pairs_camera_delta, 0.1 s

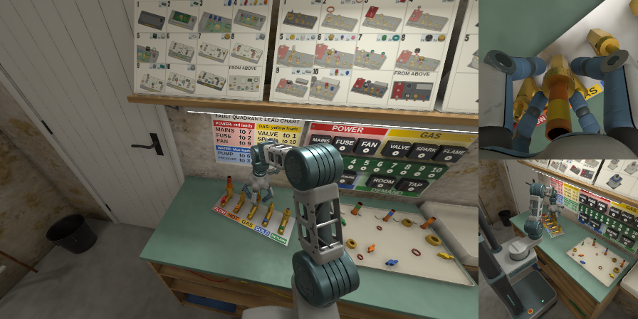R 86 182 820, 0 79 61, -36 57 -74, 49, tips 0 -34 157, 34 0 157, 0 34 157, -34 0 157. Base. Camera 735, 0 -79 -61

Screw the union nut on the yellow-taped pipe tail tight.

position x=+1 y=+0 z=+0 rotation rx=+0.0 ry=-10.6 rz=-8.2 grip=-9 thumb thumb_x=+0 thumb_y=+4 thumb_z=+0 index index_x=-4 index_y=+0 index_z=+0 middle middle_x=+0 middle_y=-5 middle_z=+0 ring ring_x=+4 ring_y=+0 ring_z=+0 | base forward=+0 left=+0 turn_left=+0.0
